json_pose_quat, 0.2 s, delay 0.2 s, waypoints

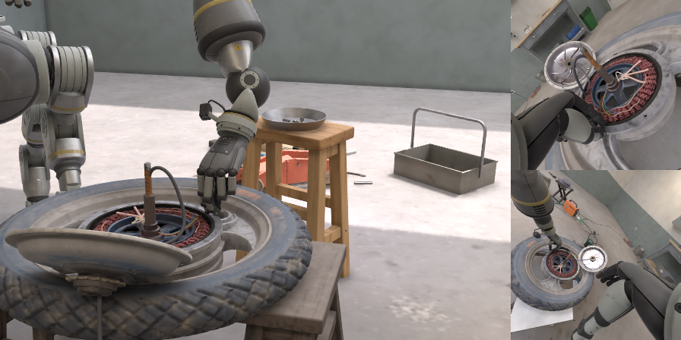R 427 64 646, 0 0 -100, 100 0 0, 81, tips 13 -10 103, 18 89 104, 3 90 105, -11 90 102, -24 88 86. L 702 283 332, 0 0 -100, -58 81 0, 2, tips 13 -32 105, 20 -46 106, 5 -47 106, -8 -34 56, -18 -33 50. Camera 1586 -136 713, -83 46 -31, 49 87 0
{"right": {"position": [0.427, 0.064, 0.646], "rotation": [0.000, -0.707, -0.707, 0.001], "gripper": 0.081, "thumb": [0.013, -0.010, 0.103], "index": [0.018, 0.089, 0.104], "middle": [0.003, 0.090, 0.105], "ring": [-0.011, 0.090, 0.102], "little": [-0.024, 0.088, 0.086]}, "left": {"position": [0.702, 0.283, 0.332], "rotation": [0.001, 0.305, -0.952, 0.001], "gripper": 0.002, "thumb": [0.013, -0.032, 0.105], "index": [0.020, -0.046, 0.106], "middle": [0.005, -0.047, 0.106], "ring": [-0.008, -0.034, 0.056], "little": [-0.018, -0.033, 0.050]}}

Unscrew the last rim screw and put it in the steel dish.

{"right": {"rotation": [0.000, -0.707, -0.707, 0.000]}, "left": {"position": [0.703, 0.282, 0.331], "rotation": [0.001, 0.316, -0.949, 0.001], "gripper": 0.000, "thumb": [0.014, -0.041, 0.102], "index": [0.019, -0.042, 0.104], "middle": [0.005, -0.044, 0.103], "ring": [-0.008, -0.034, 0.053], "little": [-0.017, -0.033, 0.049]}}
